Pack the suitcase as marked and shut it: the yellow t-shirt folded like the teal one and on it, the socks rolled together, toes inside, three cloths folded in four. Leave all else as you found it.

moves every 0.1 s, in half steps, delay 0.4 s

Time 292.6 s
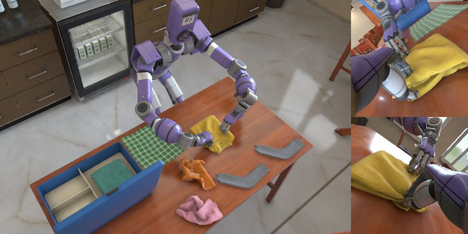C549 R555863513527595517580468551000t514538625i520551626m505550627r487548622e470826537 L585861537488599489573516567038t515479625i521427625m504427625r487427621e606827628

L499512497t500501500i500501500m500501500r500499500
L499508497t500502500
hold
L500504500m499499501
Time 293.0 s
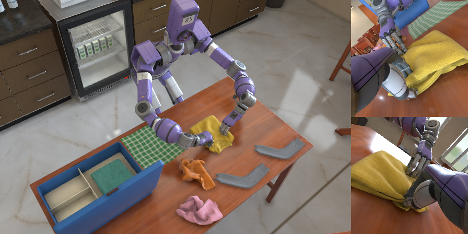C549 R556863513527595517580468551000t514538625i520551626m505550627r487548622e470826537 L584864537489599490573516567034t515477624i521428625m504428625r487430621e605828628

Li500499500
hold
Li500499501
Lt500498500i500501500m500502500r500503500
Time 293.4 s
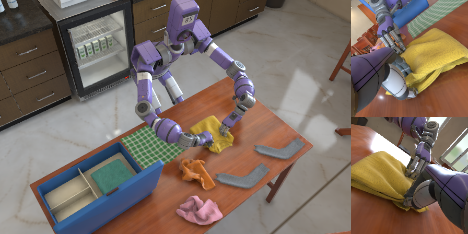C549 R556863513527595517580468551000t514538625i520551626m505550627r487548622e470826537 L584865537489599490573515567033t515477624i521429625m504429625r487429621e605829628

Lt500496500i500504500m500505500r500505500
L500502500499500502500i500506500
L498502499499500504500t500496500m500505500r500505500
L500504500496500505500t500497500i500505500m500505500r500505500
L500504500496500505500t500497500i500506500m500505500r500505500
L502504501496500505500t500497500i500506500m500505500r500505500
L502504501495500507500t500497500i500506500m500505500r500505500
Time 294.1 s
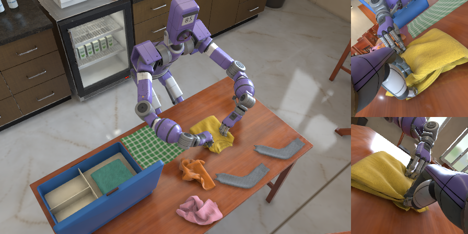C549 R555863513527595517580468551000t514538625i520551626m505550627r487548622e470826537 L584865537488599489573516566026t515474624i521433626m504433625r487433622e605829628

L502504501493500508500t500496500i500507499m500505500r500505500
L502504501491500511500i500508499m500506500r500505500
L502504501491500511500t500496500i500508499m500506499r500505500
L502504501t500496500m500506499r500506500
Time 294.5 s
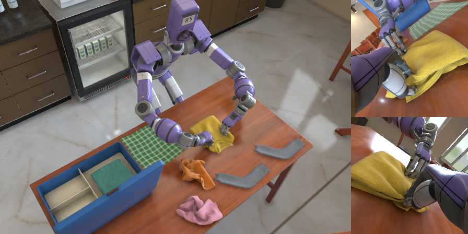C549 R555863513527595517580468551000t514538625i520551626m505550627r487548622e470826537 L583865536484598485572522566018t515471624i521437626m504437625r487439622e605831630

Lt500495500i500507499m500506499r500506500
L502504501500500500500t500495500i500507499m501506500r500506500
Lt500494500i500507499m501506500r500506499
Lt500492499i500502499m500506499
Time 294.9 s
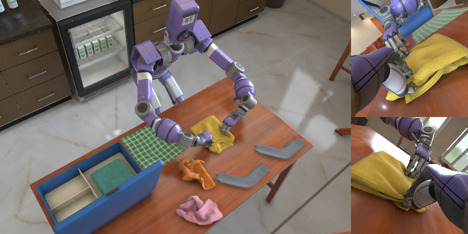C549 R555863513527595517580468551000t514538625i520551626m505550627r487548622e470826537 L583865536477595480571531564011t515468624i521443626m504442626r487444622e604834631

Lt500491499m500502499
Lt500490497i499508497m500505497
Lt501486495i499512496m501506497
Lt501482493i499515495m501508496
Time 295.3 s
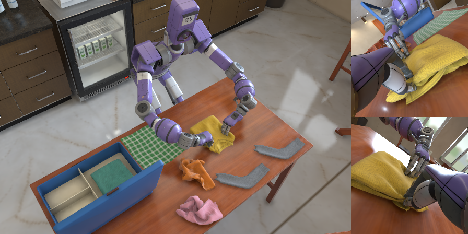C549 R555863513527595517580468551000t514538625i520551626m505550627r487548622e470826537 L583865536477595478570532564005t515466626i522446627m504446627r487451622e604834631

hold
hold
hold
hold
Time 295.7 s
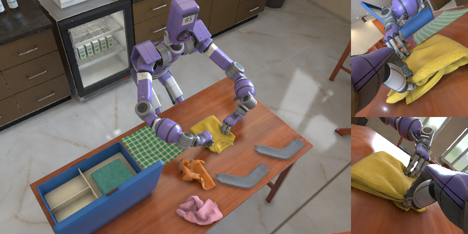C549 R555863513527595517580468551000t514538625i520551626m505550627r487548622e470826537 L583865536477595479570532564004t515464625i521445626m504446626r487452622e604834631

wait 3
Lt501483494i497512496m500506497r501500500
L501504503503500499500t500494497i498502499m500498499r500492501
L501502503503500497500t500508499i499488500m500486500r499480502
L502500501504500495500t500514499i500483499m500487499r500478500
L502498501504500495500t500515500i500481498m500486499
L500496500504500495500t500510500i499484497m500487499r501492498
L500496500503500497500t500504500i500492499m500493500
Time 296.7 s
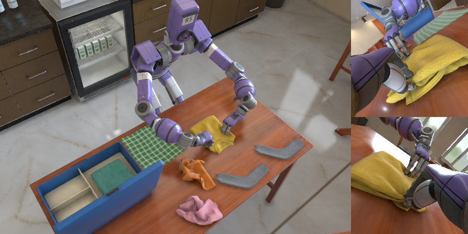C549 R555863513527595517580468551000t514538625i520551626m505550627r487548622e470826537 L583865536477595479570531564004t515465625i521447626m504445626r487448622e604834631

L500494500503500497500t500501500i500499500m500498500r500498500
L502494501503500497500m500501501
L502494501503500497500t500494500i500499501m500499501r500501500
L501496503503500497500t501489499i500501500m500500499r500502500
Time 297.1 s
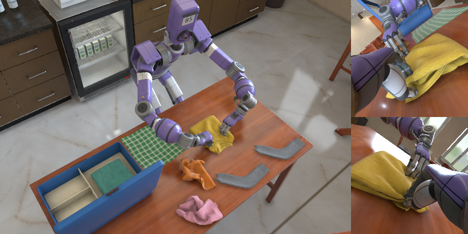C549 R555863513527595517580468551000t514538625i520551626m505550627r487548622e470826537 L583865536480596482571527565034t515478624i521428625m504430625r487429622e605833631

L501498503t501487498i500503500m500501499
L501504503t500504500i500502500m500501500r500499500
L501510503
L501512503
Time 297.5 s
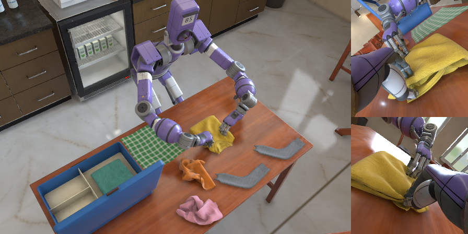C549 R555863513527595517580468551000t514538625i520551626m505550627r487548622e470826537 L584863537482597484572524565037t515478624i521426625m504427625r488427622e605831630

L500512500
hold
Lm500501500
Li500501500
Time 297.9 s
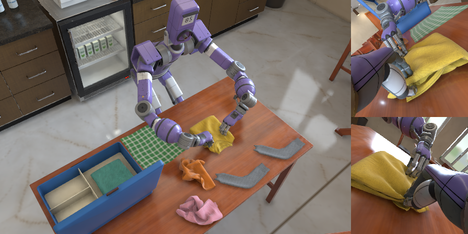C549 R555863513527595517580468551000t514538625i520551626m505550627r487548622e470826537 L584864537483597485572523565034t515476624i521427625m504427625r488428622e605832630

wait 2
L500502500496500505500t500498500i500503500m500504500r500503500
L498502499492500510500t500496500i500505500m500505500r500505500
L499504497490500509500m500505500
L497504497493498508500t500497500i500505500m500505500r500505500
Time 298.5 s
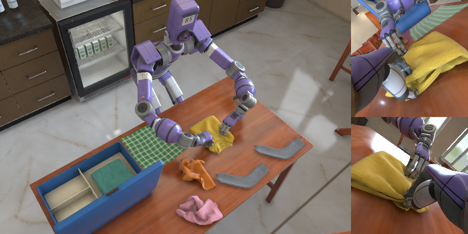C549 R555863513527595517580468551000t514538625i520551626m505550627r487548622e470826537 L584865537483597485572523565036t515478624i521428625m504427625r488427621e605832630

L494504498492500510500t500497501i500505500m500505500r500505500
L496504499489500511500i500505500m500505500r500505500
L497504497488500513500t500497501i500505500m500506500r500505500
L497506497488500514500t500496500i500505500m500506500r500505500
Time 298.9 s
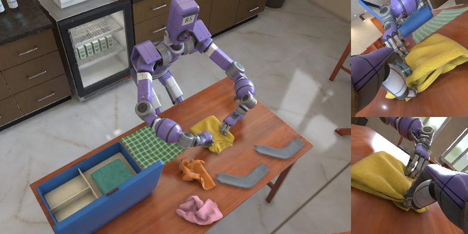C549 R555863513527595517580468551000t514538625i520551626m505550627r487548622e470826537 L583865537477595479570531564026t515474624i521432625m504433625r488432622e605835632

L494508498487500516500t500495500i500505500m500506500r500505500
L496508499488500514500t500495500i500506500m500506500r500505500e494520509
L497506497492500510500t500496500i500506500m500507499r500505500e497510507
Lt500496500i500507499m500507499r500505500
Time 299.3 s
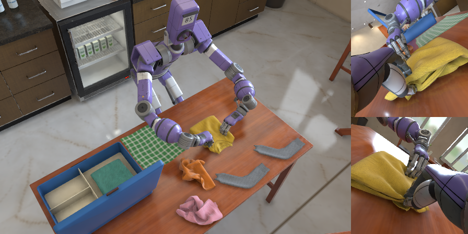C549 R556863513527595517580468551000t514538625i520551626m505550627r487548622e470826537 L582865536470591472567541561017t515470625i521438626m504438626r488438622e604838633

Lt500495500i500508499m500508499r500505500
Lt500499500i500508499m500507499r500505500
Li500508498m500508498r500506500
Lt501493498i499506498m500505498r500506500
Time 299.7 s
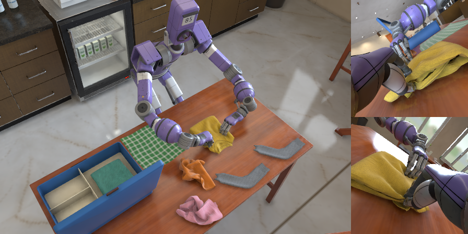C549 R555863513527595517580468551000t514538625i520551626m505550627r487548622e470826537 L581865535462586466563551558008t515466625i521442626m504444626r487445622e603841635

L500508500500500500500t501486496i499508497m501506497
Lt502480494i498511496m501506496
Lt502480494m501507496
hold
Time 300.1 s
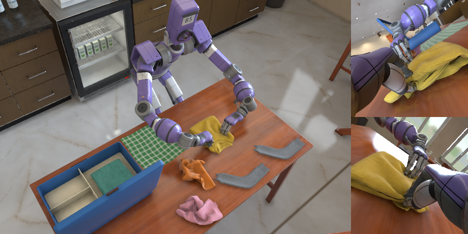C549 R555863513527595517580468551000t514538625i520551626m505550627r487548622e470826537 L581865535462586465563551558006t515467625i522446626m503447627r487450622e603841635

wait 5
R500498500498500499500 L500500500501500498500
R498496499497500497500 L498492499500500494500
R498490499495500496500 L498482499499500491500
R497486501493500495500 L498474499497500490500
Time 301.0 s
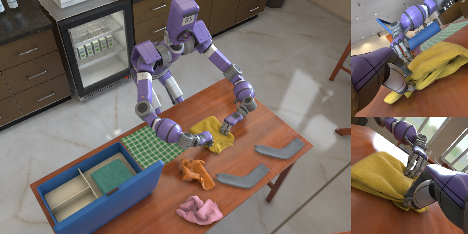C549 R555863513527595517580468551000t514538625i520551626m505550627r487548622e470826537 L581865535462586465563551558004t515465625i521445627m504447627r487451623e603841635

R499482502490500494500 L497470501496498488500
R497478503486500492500 L497468503494498483500
R495472507483500489500 L496468505491498479500
R492468510479502487500 L493464508486498477500
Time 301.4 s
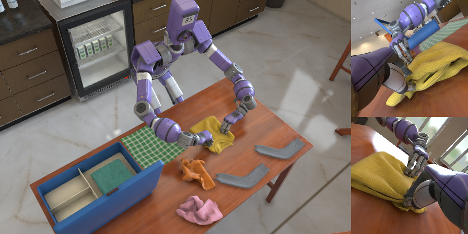C549 R555861513530594515579467552000t514538625i520551626m505550627r487548622e468826537 L581862535466587465566548558004t515465625i521445627m504447627r487452623e604840635

R491464511476502486500 L489464511486498475500
R490462513476500486500e451486504 L488462514486498475500
R490460515477500487500 L488462514486498475500
R488460519475502488500 L485460516484496474500
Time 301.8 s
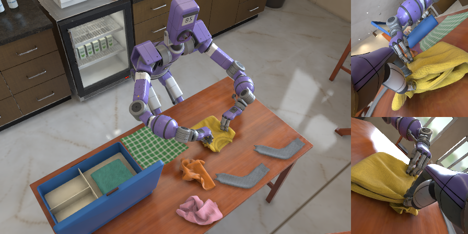C549 R554855514537593501577468556000t514538625i520551626m505550627r487548622e459825537 L580854536482589458572541555004t515465625i521445627m504447627r487452622e608836639

R485462522474504490500 L482460519484494476500
R485460522477502488500 L481460520485496479500e518476520
R488466519482502491500 L486466518489496480500
R490478513487502495500 L490476513493496486500
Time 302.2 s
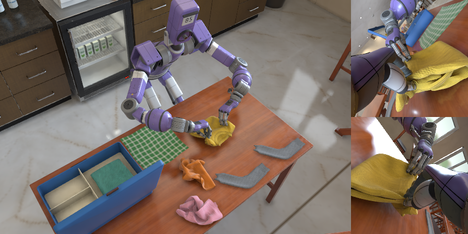C549 R552846517546587483574472561000t514538625i520551626m505550627r487548622e448822538 L578846539500586448578532553004t515465625i521445627m504447626r487452622e612832644

R494488509493500497500 L493488506
hold
hold
R501500498
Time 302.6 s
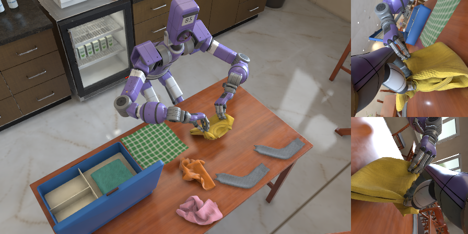C549 R550839520551580470574476563000t514538625i520551626m505550627r487548622e441819540 L575838542514580441580525554004t515465625i521445627m504447626r487452622e615828647

hold
hold
hold
hold
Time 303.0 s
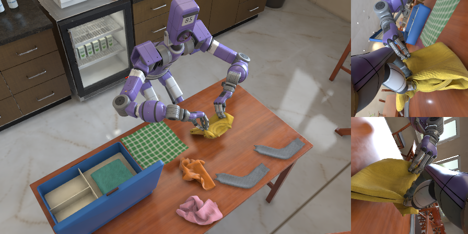C549 R550838521552580469574477564000t514538625i520551626m505550627r487548622e440819540 L575838543514579441581525554004t515465625i521445627m504447626r487452622e615828647

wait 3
R501486507498502499500 L501486507500500496500
R504472517496502500500 L503472514499498493500
R505458524494502500500 L505458524499496493500
R508454527494502500500 L506452528499496493500
R509450532494504500500e504474495 L508450529499496493500
R510450534494504500500e507472494 L509452532499496493500
